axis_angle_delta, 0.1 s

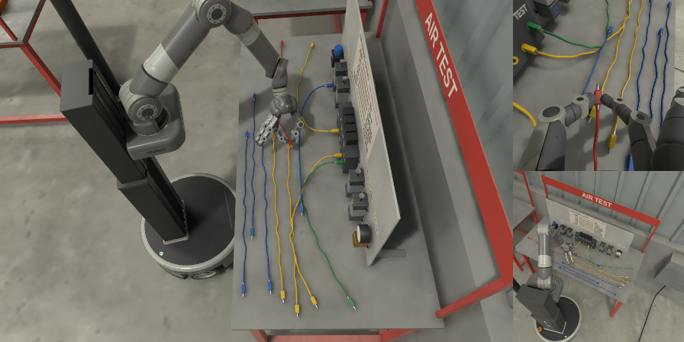R 553 -69 89, -1 -66 -75, -99 -7 7, 6, tips 0 -16 175, 30 126 156, 0 13 178, -30 126 155. Base. Camera 343 -923 1368, 3 50 -87, 97 -21 -8

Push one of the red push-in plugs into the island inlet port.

position: 2.1 0.9 0.7; rotation: 0.04 -0.06 1.00 9.0; gripper: 0.0; thumb: 0.0 3.1 -1.7; index: 0.0 0.0 0.0; middle: 0.0 -4.6 -3.1; ring: 0.0 0.0 0.0
base: 0.0 0.0 0.0
